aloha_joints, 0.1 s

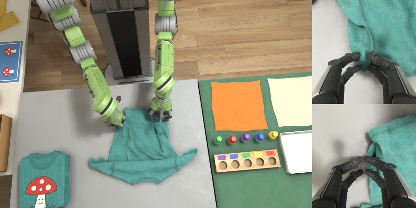R joints -20 -13 40 83 125 142 78, 426 -69 24, 0 1 -100, 40 92 0, 2, tips 18 -9 146, 18 9 146, -18 10 146, -18 -10 146. L joints -8 -44 62 86 35 -106 122, 421 145 30, 27 -7 -96, -16 -99 2, 15, tips 19 15 147, 18 -16 147, -18 -16 147, -18 16 147. Torso joints 707. Base. Camera 739 90 1179, -32 3 -95, 10 100 0
[-0.131, -0.768, 1.081, 1.502, 0.617, -1.854, 2.134, 0.12, 0.019, 0.015, 0.147, 0.018, -0.016, 0.147, -0.018, -0.016, 0.147, -0.018, 0.016, 0.147, -0.353, -0.232, 0.697, 1.453, 2.177, 2.482, 1.369, 0.02, 0.018, -0.009, 0.146, 0.018, 0.009, 0.146, -0.018, 0.010, 0.146, -0.018, -0.010, 0.146, 0.707, 0.000, 0.000, 0.000]

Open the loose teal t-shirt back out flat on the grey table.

[-0.131, -0.757, 1.077, 1.491, 0.614, -1.849, 2.132, 0.04, 0.019, 0.009, 0.147, 0.018, -0.011, 0.147, -0.018, -0.011, 0.147, -0.018, 0.011, 0.147, -0.366, -0.220, 0.703, 1.438, 2.162, 2.494, 1.365, 0.02, 0.018, -0.009, 0.146, 0.018, 0.010, 0.146, -0.018, 0.010, 0.147, -0.018, -0.010, 0.146, 0.707, 0.000, 0.000, 0.000]
